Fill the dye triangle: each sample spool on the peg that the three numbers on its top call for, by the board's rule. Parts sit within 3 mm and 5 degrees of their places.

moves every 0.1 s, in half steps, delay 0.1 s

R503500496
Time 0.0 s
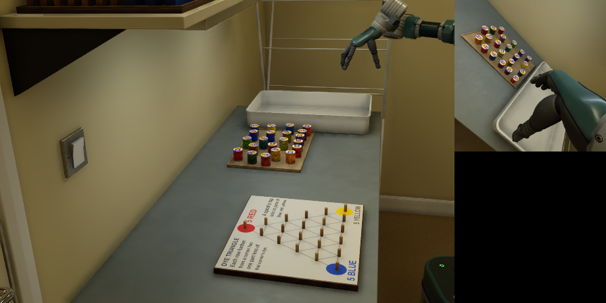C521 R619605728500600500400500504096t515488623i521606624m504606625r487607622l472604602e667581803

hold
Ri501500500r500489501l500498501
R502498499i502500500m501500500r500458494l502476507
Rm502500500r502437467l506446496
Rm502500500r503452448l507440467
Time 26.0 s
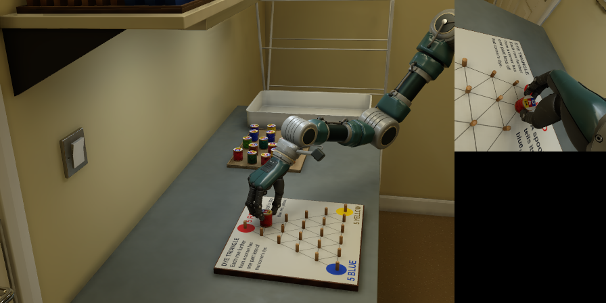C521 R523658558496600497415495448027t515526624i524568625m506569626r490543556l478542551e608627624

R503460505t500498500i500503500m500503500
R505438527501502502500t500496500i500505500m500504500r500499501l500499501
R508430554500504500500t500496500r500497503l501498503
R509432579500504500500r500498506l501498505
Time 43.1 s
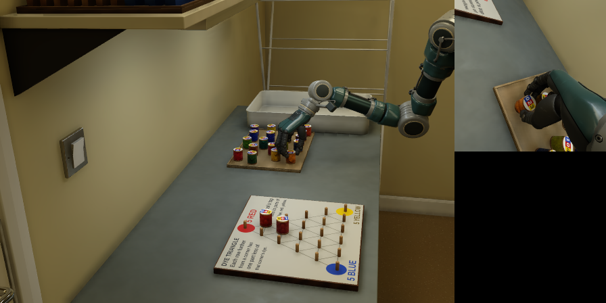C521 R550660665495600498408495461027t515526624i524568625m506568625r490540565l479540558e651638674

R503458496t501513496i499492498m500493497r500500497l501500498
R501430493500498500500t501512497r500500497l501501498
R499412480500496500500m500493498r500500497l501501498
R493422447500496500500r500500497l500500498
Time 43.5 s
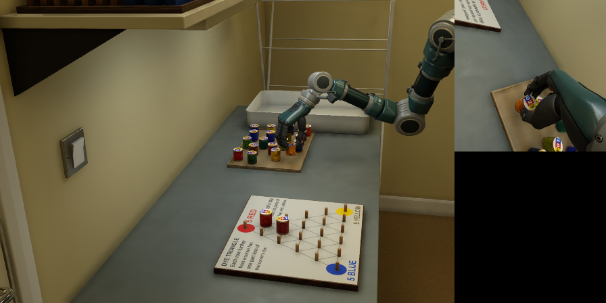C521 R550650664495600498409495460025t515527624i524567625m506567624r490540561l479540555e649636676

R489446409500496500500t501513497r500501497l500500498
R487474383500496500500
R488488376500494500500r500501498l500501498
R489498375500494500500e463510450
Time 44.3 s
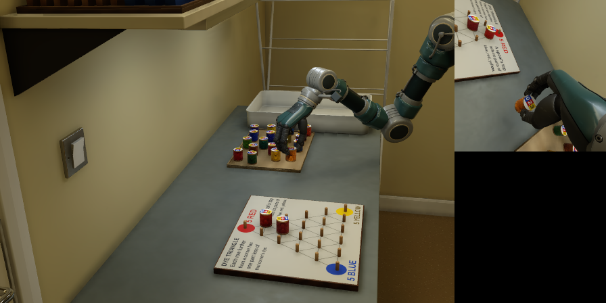C521 R545641622496600498411495454025t515527624i524567625m506567625r490541557l478542551e633637664

R504498377m500494498r500502499
R508500376498496501500
R511498377500496500500
R514498378500494500500
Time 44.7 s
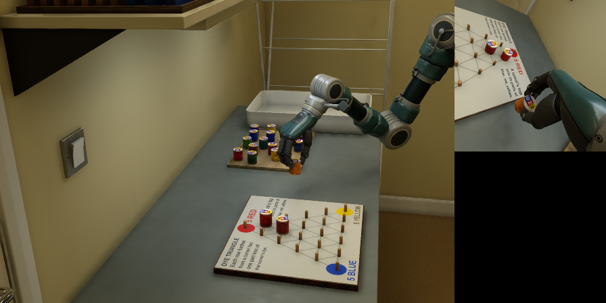C521 R546641597496600498413495452025t515527624i524567625m506567625r490543556l478542551e627638651

R514498380
R515500389498496501500
R515502402498496501500
R511502429501496502500
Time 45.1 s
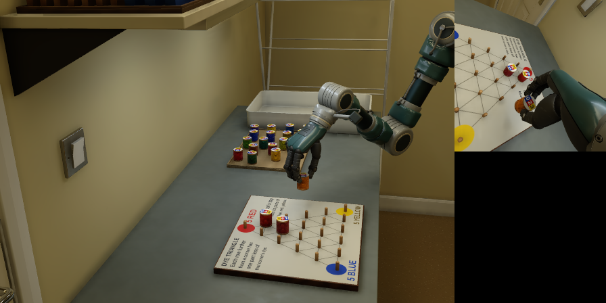C521 R548641574496600497414495449025t515527624i524567625m506567625r490543556l478542551e623637636

R508504455501496502500
R505502479
hold
hold
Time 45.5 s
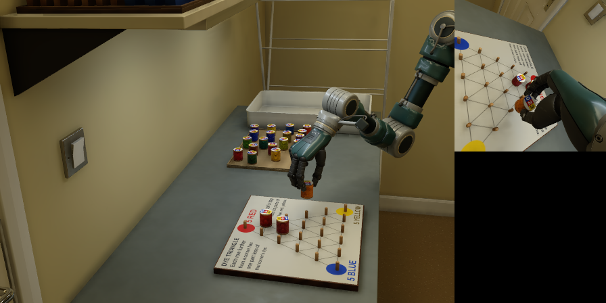C521 R549642565495600498415495447025t515527624i524567625m506567625r490543556l478542551e622637630

R504498500
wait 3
R503500501
hold
hold
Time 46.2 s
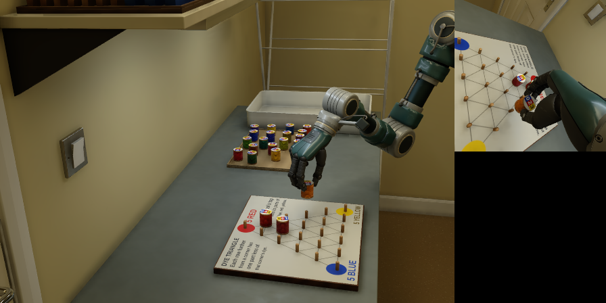C521 R550642565495600498415495447025t515527624i524567625m506567625r490543556l478542551e623637630

hold
R503518501
R503538501
R503548501
R503542501
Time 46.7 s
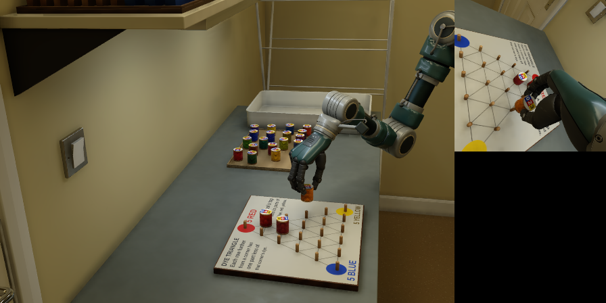C521 R550646566495600498415495447025t515527624i524567625m506567625r490543556l478542551e624637631

R503536501i499494499
R503532501
R502528499
R504524500
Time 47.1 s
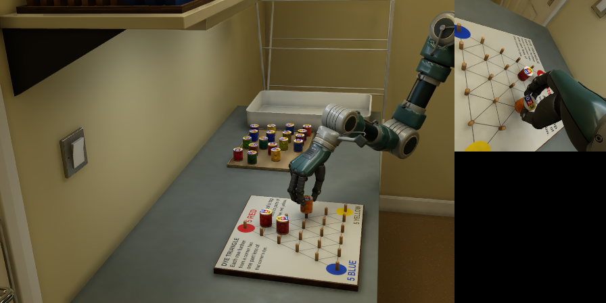C521 R549654566495600498415495447025t515527624i524567625m506567625r490543556l478542551e627639633

R504516498
R503512501
hold
R503502501
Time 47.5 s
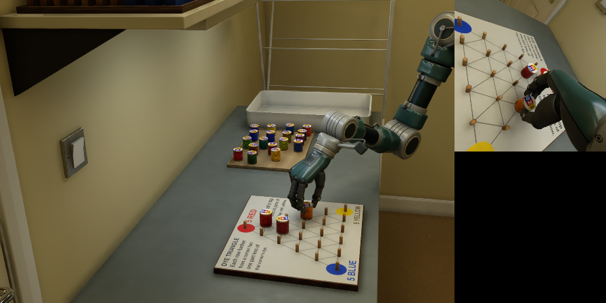C521 R550658566495600498415495447025t516527624i524567625m506567625r490543556l478542551e628639633

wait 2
Rt500507499i500497500m500497499
R502498499500502500500t500499500i500499500m500499500
Ri500501500m500501500
R502496499500504500500t500499500i500502500m500502500
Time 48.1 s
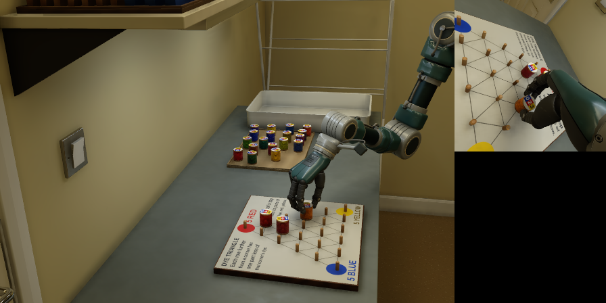C521 R549658566495600498415495448027t515525624i524567626m506568626r490543556l478542551e628639633

R504480500t500499500i500503500m500503500
R503462505t500498500i500503500m500503500
R494448532500504500500t500496500i500504500m500504500r500498504l501498502
R481452564500508500500l500499503
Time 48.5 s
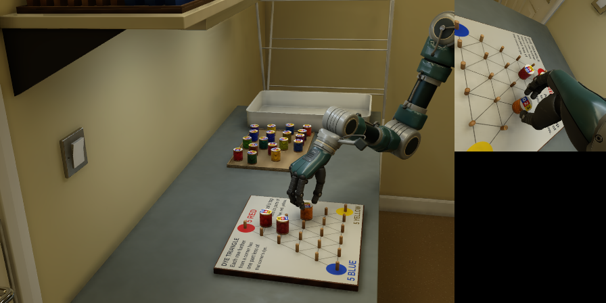C521 R550653566495600498414495449032t515524624i524571626m506571626r490543556l478542551e628639632

R474466592500510500500t500497500r500498507l501498506
R470484608500510500500l500499504
R470494617500510500500r500500504e502498560
R469498618500510500500r500500502l500500502e503498559
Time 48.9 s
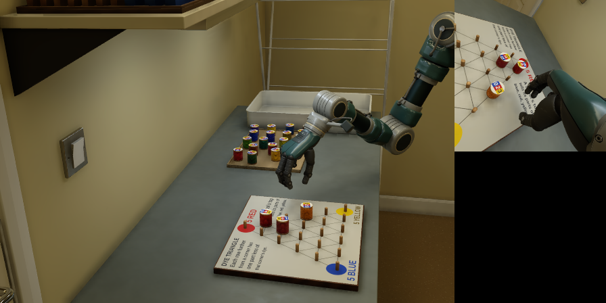C521 R544648585495600498411495455038t515520624i524573626m506573626r490541563l478540557e625638640

R469500615500510500500r500500502e503494557
R467500614500510500500l500500502e500492556
R468498616500510500500
R468498616501510502500r500500501
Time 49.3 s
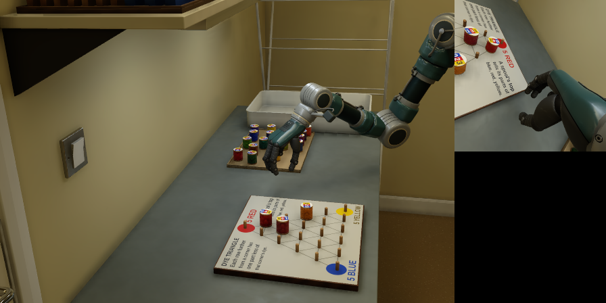C521 R536648608495600498408495461038t515520624i524573626m506573626r490541565l478540559e626637652

R469498615501510502500l501499501
R469500615500510500500
R469498615500510500500
R468498616500510500500
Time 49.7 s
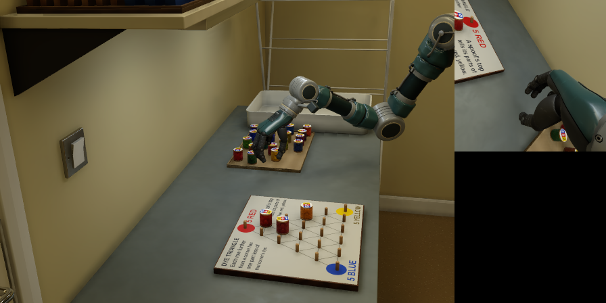C521 R529648631495600498406495468038t515520624i524573626m506573626r490541566l479539560e626635662

R468498616503510501500
R468498613501510502500
R473502604500510500500
R477504591500510500500
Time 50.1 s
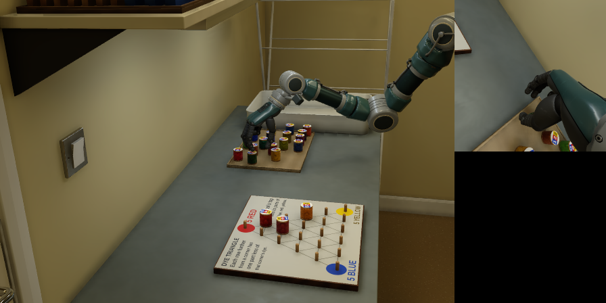C521 R522648654495600498404494474038t515520624i524573626m506573626r490541566l479539560e624631671

R484506565502508499500
R490508541503506501500
R497506520501504502500
hold
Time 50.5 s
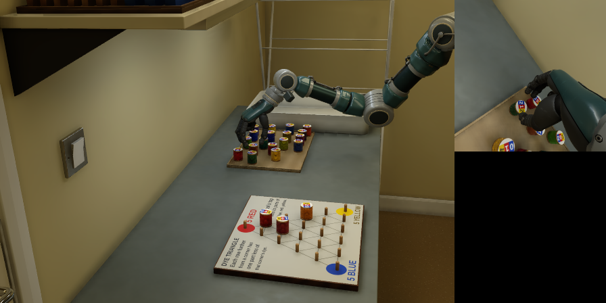C521 R518650666495600499402495479038t515520624i524573626m506573626r490541566l479539560e622628675

hold
hold
R501516497
R499532498
R500542500
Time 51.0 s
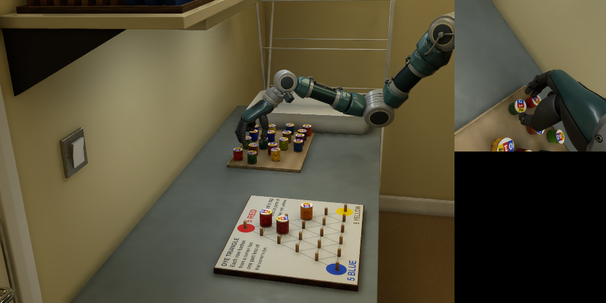C521 R518650667495600499402494480038t515520624i524573626m506573626r490541566l479539560e623628675

R500538500
R503528501
R504518500
R504508500
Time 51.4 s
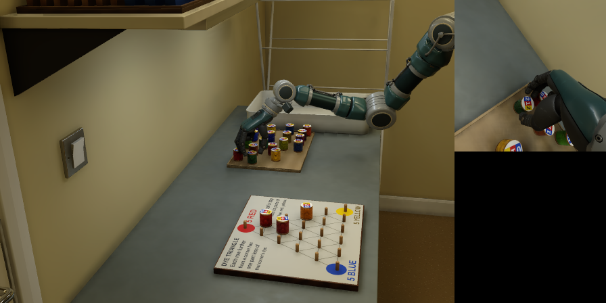C521 R518659667495600499402495480038t515520624i524573626m506573626r490541566l479539560e624629673

hold
hold
hold
Rt500505501i499493500m500494500
R502498499500498500500t500511501i499488500m500488500
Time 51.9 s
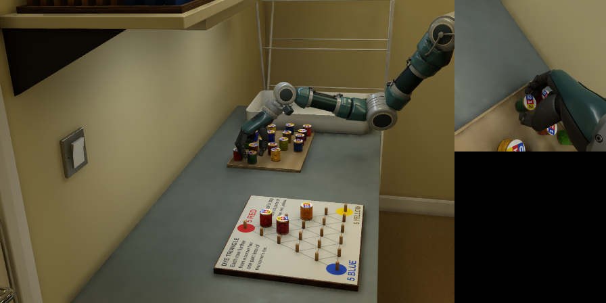C521 R518660667495600499402495480038t515520624i524573626m506573626r490541566l479539560e624630673

Rt500511500i500493500m500492500
R502498499500498500500t500502499m500499499
R504498500500498500500t500508497i499496498m500497498r500500499l500500499
R504496500500496500500t501513496i499493497m500494497r500500497l500500497
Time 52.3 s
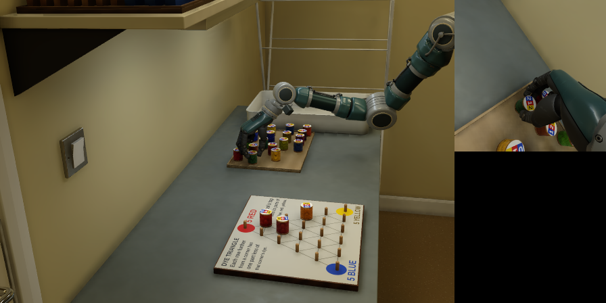C521 R518660667495600499403495478027t515525625i524566626m506567626r490541566l479539560e624629673

R503478501t502517495i499492497m500492497l501500497
R502456499t502516496i499492498r500500497
R503428494500496500500r500500497l501501497
R509412482500492500500r500500497e480482508
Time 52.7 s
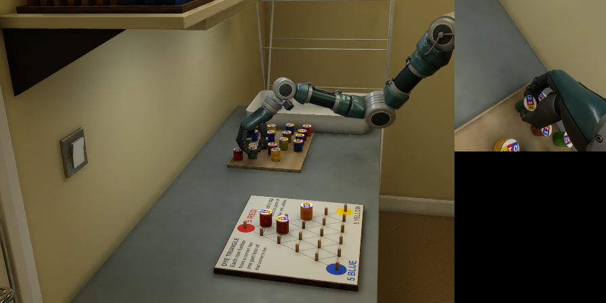C521 R518656667495600499403495477024t515526624i524565625m507567625r490540563l479539557e623628674

R517422451500490500500r500500497l500500498
R527446416500488500500r500500497l500500498
R533474395500488500500
R535488389500488500500r500501497l500501498
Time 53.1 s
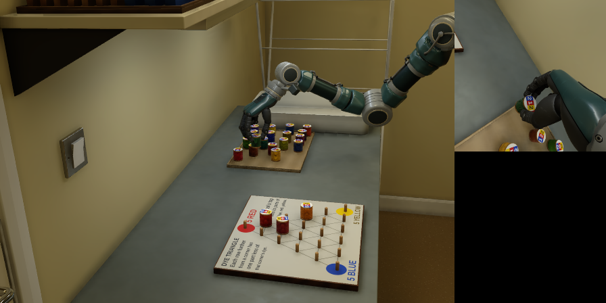C521 R521641655495600499405495469024t515526624i524565625m507567625r490540559l479539553e621627674

R536500387500488500500
R534498388500488500500
R536500387498488501500r499501499l500501499
R537498389498488501500
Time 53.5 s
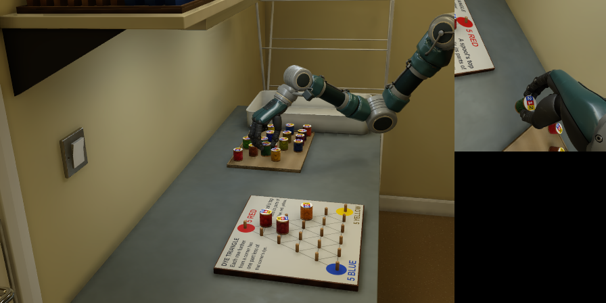C521 R528641633495600499408495462024t515526624i524565625m507567625r490541557l479540552e622630668

R537500389500488500500
R535498389500488500500t502515496r500502499l500501500
R536498387499488498500e492512446
R536498387497488499500
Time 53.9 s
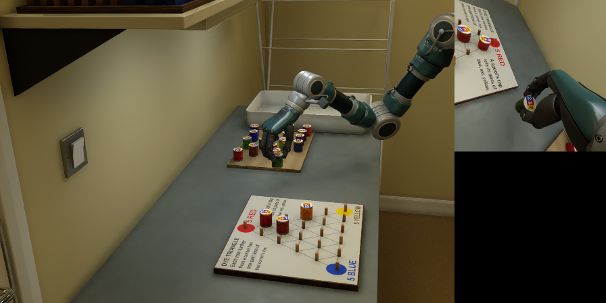C521 R535641611495600498411495455024t515526624i524565625m507567625r490543556l478542551e621633660

R536498387500488500500
R535500389500490500500
R535498389500490500500
R535498389498488501500
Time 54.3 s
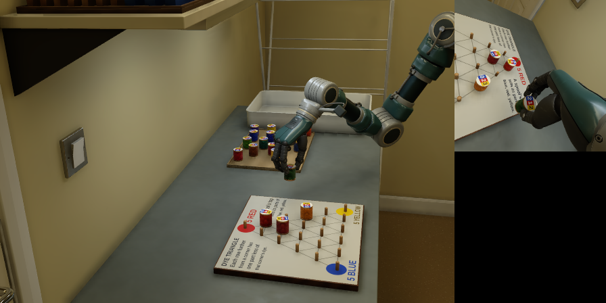C521 R542641588496600498415495448024t515526624i524565625m507567625r490543556l478542551e620635649

R537498389498488501500
R537498389498488501500
R537498389500488500500
R535498389500488500500
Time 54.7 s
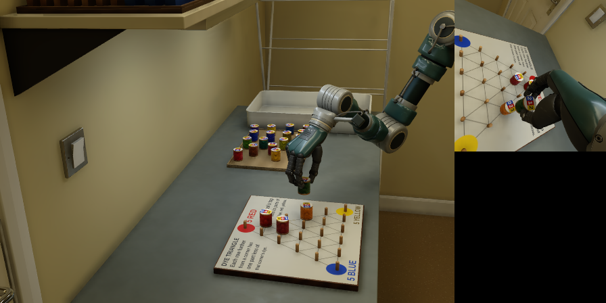C521 R549641566496600497419495441024t515526624i524565625m507566625r490543556l478542551e619635636

R534500399500488500500
R529502413498490501500
R523502436498492501500e494490467
R516504458500494500500e491492482
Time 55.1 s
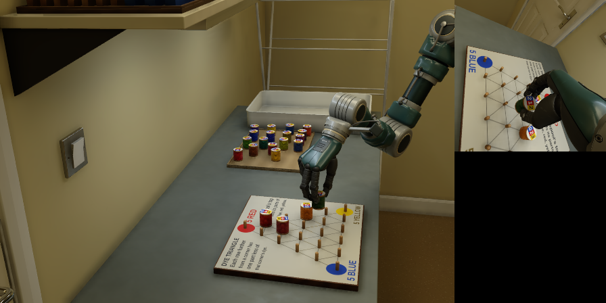C521 R555641546496600497424495435024t515526624i524565625m507566625r490543556l478542551e618633623

R508502480500496500500
hold
hold
hold
R504520498
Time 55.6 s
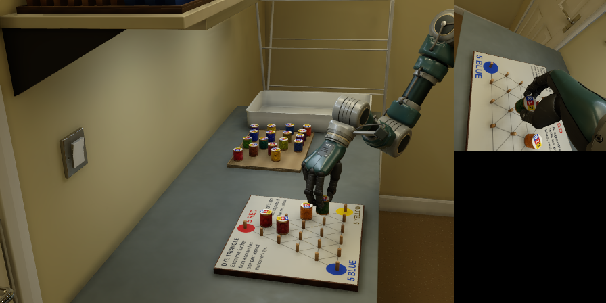C521 R556642542496600497425495434024t515526624i524565625m507566625r490543556l478542551e617632621

R503540496t503515496
R503550496
R502542499
R503536501
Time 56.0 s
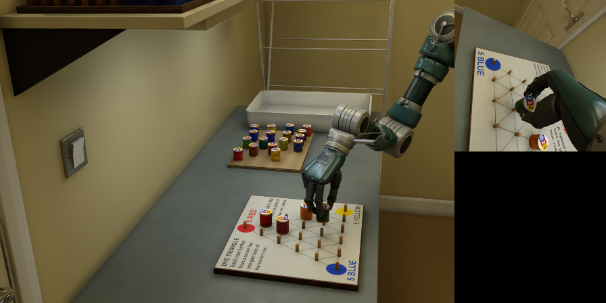C521 R556648542496600497425495433024t516526624i524565625m507566625r490543556l478542551e619634622

R503534501
R502528499
R504524498
R504518500
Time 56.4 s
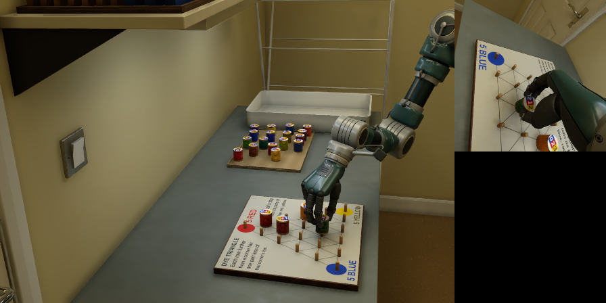C521 R556655542496600497425495434024t517526624i524565625m507566625r490543556l478542551e621635623

R503514501
R503506501
hold
hold
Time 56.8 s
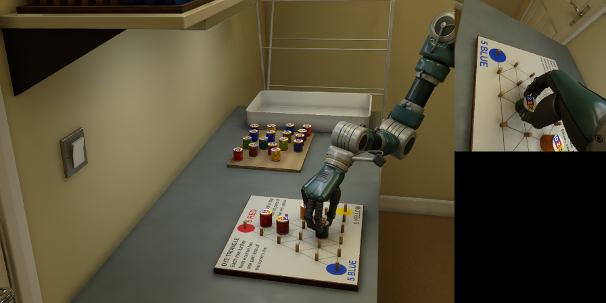C521 R556658542496600497425495434024t517526624i524565625m507566625r490543556l478542551e622635624

hold
Rt500508498i499496499m500497499
R502500499500502500500t500501500i500500501m500499500
Rt500499500i500501500m500501500
R503496501500502500500t500499500i500502500m500502500e488494508
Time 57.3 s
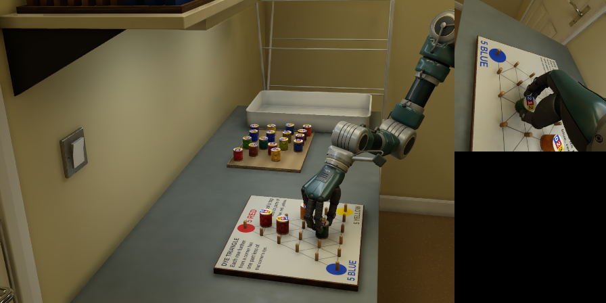C521 R556658542496600497425495434026t516525624i524566626m507567625r490543556l478542551e622635624

R503480501t500498500m500502500e476488515
R503460505501502502500t501498500i500503500m500503500e472486512
R499440528501508502500t500495500i500506500m500505500r500498504l501498502
R494434555500514500500t499497500r500499503l500499503
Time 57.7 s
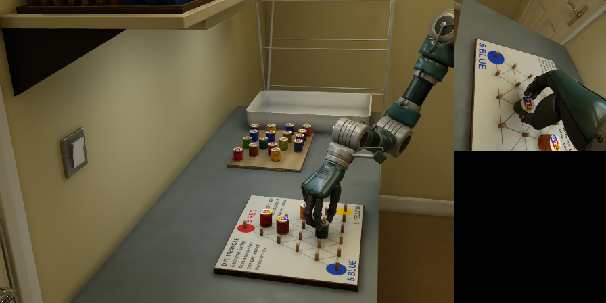C521 R556655542496600497424495435031t516523625i524568626m507569625r490543556l478542551e619634626

R490442584500518500500r500498506l501498505
R487456601500518500500r500499504l500499504
R486468608500518500500r500500504l500500502
R486470608500516500500r500500502l500500502
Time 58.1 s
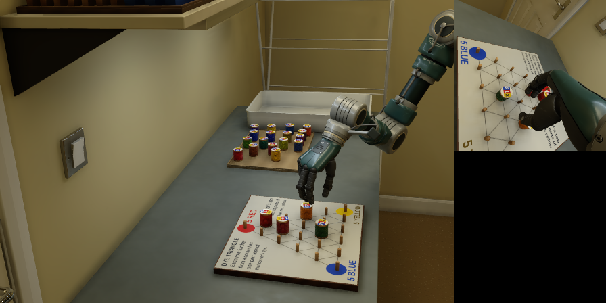C521 R554644557495600497418494443038t516520625i524574626m507573625r490541562l478540556e617634633

R487474610500516500500r500500502
R487476610502518499500r500500502l500500502
R487482610502518499500r500500502
R487484610502518499500r500499501l501500501
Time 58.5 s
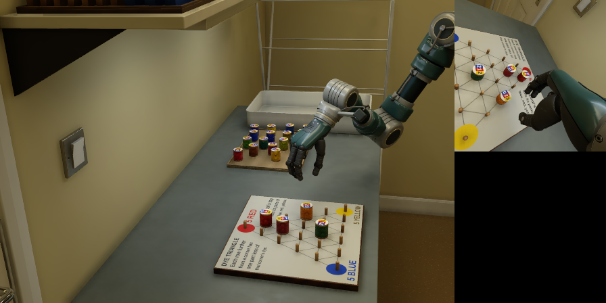C521 R550639579495600497412494453038t516520625i524574626m507573625r490541565l478540558e619634647

R486488613500518500500r500499501
R487492615500518500500l501499501
R489496614500518500500
R488500612502518499500
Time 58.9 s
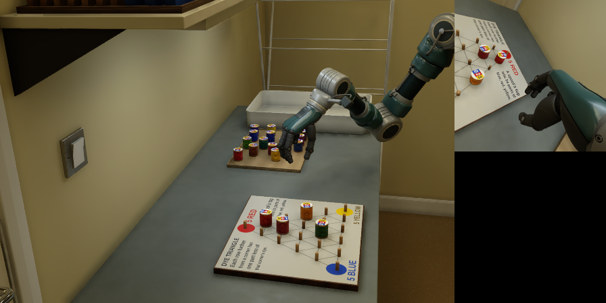C521 R547636601495600498407495465038t516520625i524574626m507573625r490540566l479539559e622634659

R488504612502518499500
R488510612501518502500
R490514611501518502500
R492518610500518500500
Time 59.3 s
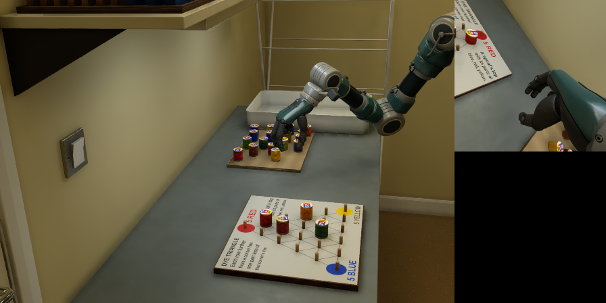C521 R544637624495600498403495477038t516520625i524574626m507573625r490540566l479539560e628633670

R490520611502518499500
R490522611502518499500
R492524610501518502500
R493528607501518502500
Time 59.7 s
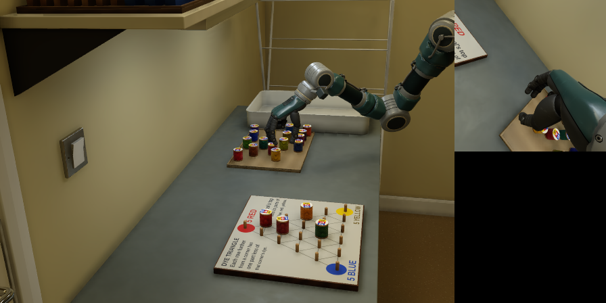C521 R541641646495600499401495489038t516520625i524574626m507573625r490540566l479539560e635632677

R492530598500518500500
R494528584500516500500
R496526558501514502500
R499522537503510501500
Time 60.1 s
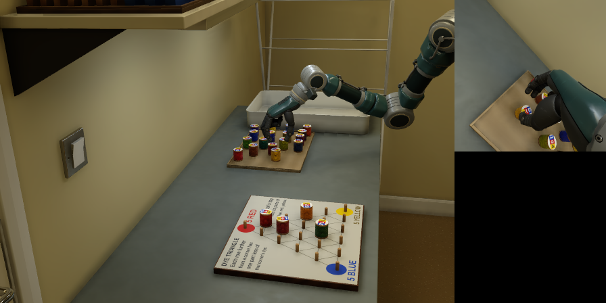C521 R539647666495600499400495501038t516520625i524574626m507573625r490540566l479539560e640632680

R499512516502506499500
hold
hold
hold
